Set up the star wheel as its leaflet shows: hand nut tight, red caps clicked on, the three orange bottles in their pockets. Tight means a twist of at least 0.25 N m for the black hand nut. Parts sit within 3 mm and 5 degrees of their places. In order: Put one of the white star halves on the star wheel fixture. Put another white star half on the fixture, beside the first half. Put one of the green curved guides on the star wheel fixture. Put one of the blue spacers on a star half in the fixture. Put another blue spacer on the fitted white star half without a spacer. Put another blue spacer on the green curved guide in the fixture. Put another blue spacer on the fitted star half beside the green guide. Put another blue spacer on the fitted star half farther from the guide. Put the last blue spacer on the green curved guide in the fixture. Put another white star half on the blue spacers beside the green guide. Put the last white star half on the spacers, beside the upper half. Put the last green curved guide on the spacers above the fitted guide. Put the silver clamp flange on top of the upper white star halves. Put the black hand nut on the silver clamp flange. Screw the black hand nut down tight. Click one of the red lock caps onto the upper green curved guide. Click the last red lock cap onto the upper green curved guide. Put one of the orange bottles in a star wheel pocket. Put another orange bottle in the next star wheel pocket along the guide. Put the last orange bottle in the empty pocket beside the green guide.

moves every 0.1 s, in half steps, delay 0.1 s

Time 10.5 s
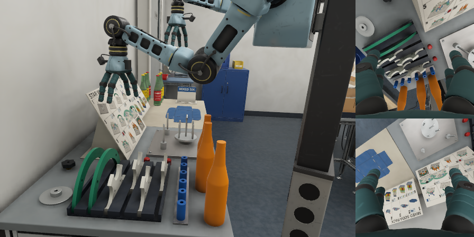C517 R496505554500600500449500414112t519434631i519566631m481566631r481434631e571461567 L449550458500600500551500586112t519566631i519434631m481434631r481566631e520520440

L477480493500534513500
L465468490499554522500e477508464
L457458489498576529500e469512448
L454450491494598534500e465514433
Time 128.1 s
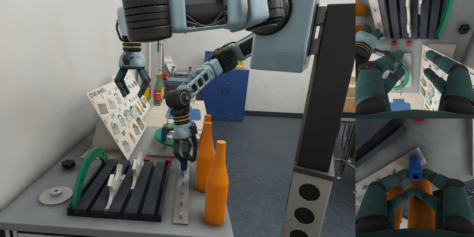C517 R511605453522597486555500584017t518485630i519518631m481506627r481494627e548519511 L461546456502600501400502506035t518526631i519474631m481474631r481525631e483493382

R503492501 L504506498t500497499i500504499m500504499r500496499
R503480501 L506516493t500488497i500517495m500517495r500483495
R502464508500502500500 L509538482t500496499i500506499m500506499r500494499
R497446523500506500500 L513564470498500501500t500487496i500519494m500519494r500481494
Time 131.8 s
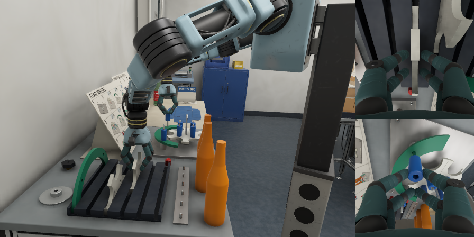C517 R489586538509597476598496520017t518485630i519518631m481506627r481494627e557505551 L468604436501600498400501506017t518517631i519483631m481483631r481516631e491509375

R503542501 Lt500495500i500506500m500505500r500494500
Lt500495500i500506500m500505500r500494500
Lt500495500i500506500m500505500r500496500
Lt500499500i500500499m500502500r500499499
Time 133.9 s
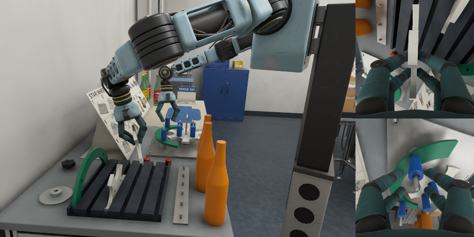C517 R489593538508597477598496520036t518474631i519527631m481525631r481475631e556510546 L465584446530595510408531478003t518509630i519490631m481489631r481509631e487506379

R504498498 L490486540508466465500
R504488498 L494484540511466466500
R504476500 L500484538514466469500
R505456496 L508482536517466470500
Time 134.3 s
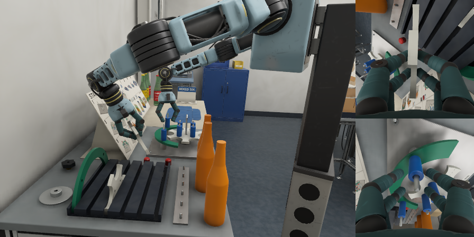C517 R489594538508597477598496520036t518474631i519527631m481525631r481475631e556510546 L463582453545587522422550463003t518509630i519490631m481489631r481509631e486508386

R502430486500502500500 L513482534521464473500
R502412466503504501500t500488500i500511500m500512501r500488501 L518482534522464472500
R500406438505506502500t500476500i500523500m500524501r500476501 L520482533525464473500
R499408412508510503500t500466500i500534500m500535500r500465500 L520482533525464473500
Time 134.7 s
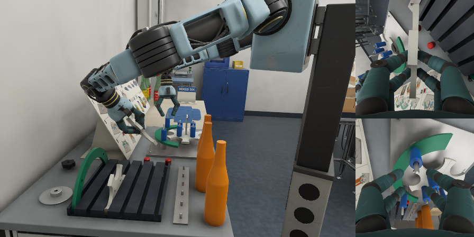C517 R489584536508597477598497519039t518473632i519528631m481527631r481473631e558505552 L464579460552575540439566456003t518509630i519490631m481489631r481509631e487511386

R500410394510512502500t500470499i500532499m500532499r500468499e486450504 L520482533525464473500
R498412386512514501500i500522499m500522499r500478499 L521482532525466473500
R498412382512514501500i500511499 L525482530527466477500t500478487m500536473
R497414380512514503500 L530484528528466480500
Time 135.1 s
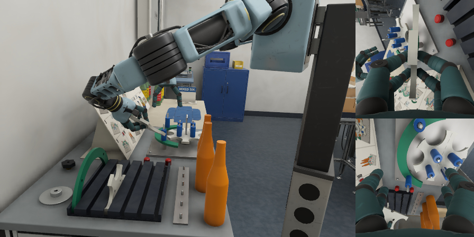C517 R488569521504598483599498513109t518437631i519562632m481562632r481438632e557497554 L467576466553560560460580455003t518509630i519490631m481489631r481509631e490514383

R497414380512512503500 L534484522531464481500
R497414380512512501500 L540486519533464485500
R497414380512512501500 L542486516534466487500
R497414380512514501500 L545488517534466489500
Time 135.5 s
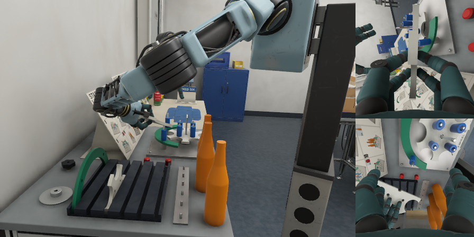C517 R487556502502599490600499505112t518435631i519566631m481566631r481434631e551490548 L472573470545543578477590463003t518509630i519490631m481489630r481509631e495517376

R498414382512514503500 L545486517536466488500e559540462
R499428393510512502500 L546488518536464488500e573552468
R499454408510510502500 L547486516536464488500e586562476
R500492434 L545488517534466489500e594566485
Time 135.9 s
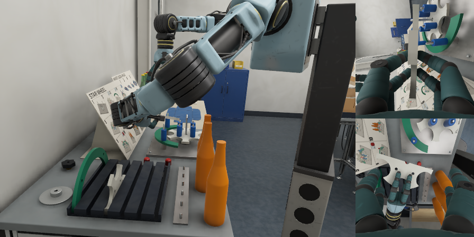C517 R486542483500600497600500497112t518435631i519566631m481566631r481434631e543482536 L478571474530524592489597479003t518509630i519490631m481489630r481509631e504522369

R500532462503504501500 L542488516533466489500e600566493
R501562484 L537490514529470491500e593558501
R503576497 L529492511523476492500e578546506
R504572500 L519494509515484495500e554530508
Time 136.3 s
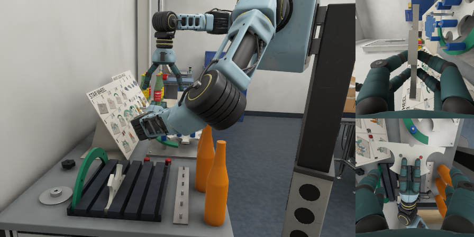C517 R486544474500600500600500494112t518435631i519566631m481566631r481434631e540483528 L484568476513505599497600496003t518509630i519490631m481489630r481509631e519532367

R503556501
R503536501
hold
hold
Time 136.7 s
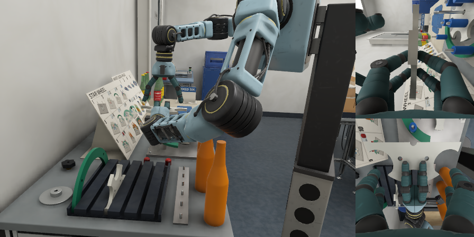C517 R486554474500600500600500494112t518435631i519566631m481566631r481434631e540488527 L486568478506498600500600502003t518509630i519490631m481489630r481509631e526536368

hold
hold
R504500500
hold
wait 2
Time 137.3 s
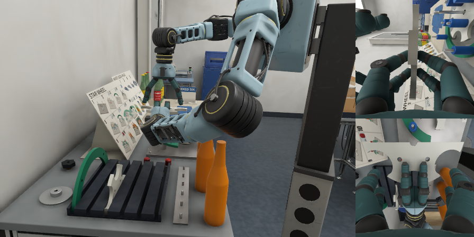C517 R486556474500600500600500494112t518435631i519566631m481566631r481434631e540488527 L486568478506498600500600502003t518509630i519490631m481489630r481509631e526536368

R502508504 Lt500478488i500537472
R502518504498500501500
R500534504496500502500
R502544504t500506500i500494500m500494500r500506500
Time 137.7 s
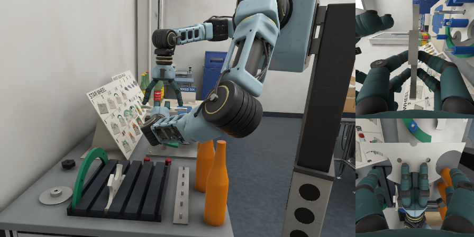C517 R486557474500600499600500494112t518435631i519566631m481566631r481434631e540489527 L486567478506498600500600502003t518509630i519490631m481490630r481509631e526536368

R501546502t500512500i500488500m500488500r500512500
R503538501t500512500
Rt500512500i500489500m500489500r500511500
R504510500t500505500i500491500m500491500r500509500
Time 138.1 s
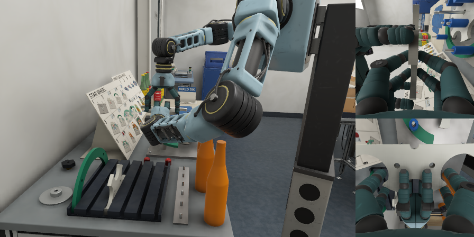C517 R486564474500600498600500494093t518446631i519556631m481556632r481444631e541493527 L486568478506498600500600502003t518509630i519490631m481490630r481509631e526536368

Rt500502500i500496500m500496500r500498500
Rt500499500i500501500m500496500
Rt500501500i500501500m500499500r500501500
Rt500513501i500483501m500483501r500521501
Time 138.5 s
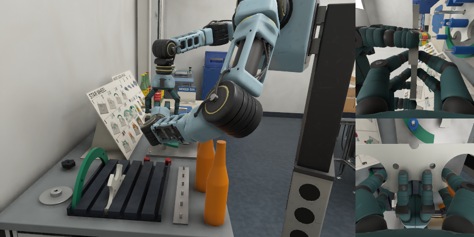C517 R486565474499600498600501494088t518447631i519552631m481552631r481444631e541493527 L486568478506498600500600502003t518509630i519490631m481490630r481509631e526536368

Rt500525499i500464497m500465498r500538498
Rt500534497i500452491m500451492r500549493
Rt500531497i500455492m500459493r500539494
Rt499524499i500463496m500472497r500524498
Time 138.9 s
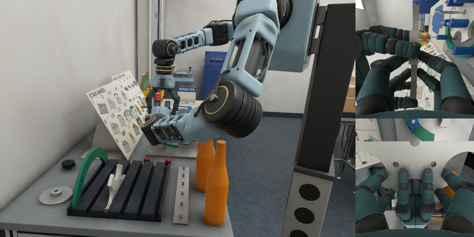C517 R486565474499600498600501494082t520451631i519549632m481542632r481458632e541493526 L486567478506498600500600502003t518509630i519490631m481490630r481509631e526536368

R503498505t498517500i500475499m500487499r500509499 L502498495t500488495i500521489m500521489r500479489
R503496505t498511501i500484500m500498500r500498500 L502496495t500499500i500499500m500499500r500499500
R503494505t498508501i500489501m500503500r500494500 L502494495t500502500i500498500m500498500r500502500e508504498
Rt498506501i500492501m500505500r500491500 Lt500504500i500496500m500496500r500504500e512506501
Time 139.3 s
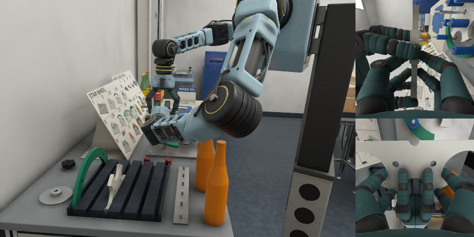C517 R486565474499600498600501494083t520450631i519550632m481543632r481458632e541493526 L486567478506498600500600502006t518511631i519488631m481488631r481510632e526536368

R503494503t498505501i501494501m501506500r500492499 L502494490t500510500i500490500m500490500r500511499
Rt499508501i501488501m501501500r501499500 L502496481t500512500i500490500m500490500r500512499e515502495
Rt500513501i501480500m501488500r501512500 L501498460t500508500i500492500m500493500r500509499e525498486
Rt500521500i501468498m501474499r501526499 L498500433t500503500i500497500r500504500e536496479
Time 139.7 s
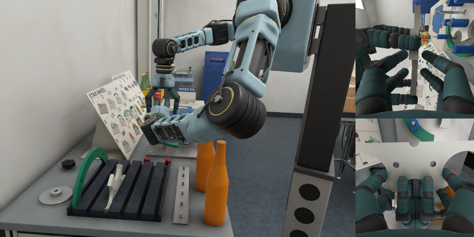C517 R486564474499600498600501494085t518450631i519551632m481548632r481451632e541493527 L486567476506498600500600502025t518521631i519480631m481480631r481520631e528537368

R503498503500504500500t500525498i501461495m501468496r501532497 L495502417496504502500i500499500e533488472
R506500508500508500500t499524499i501463496m501473497r501525498 L490504412493508503500
R507502519500518500500t499520499i501470498m501481498r501516499 L487506424485516507500e493476475
R510506531500528500500t498515501i501477500m501490500r501506500 L483508440479524507500e467474482
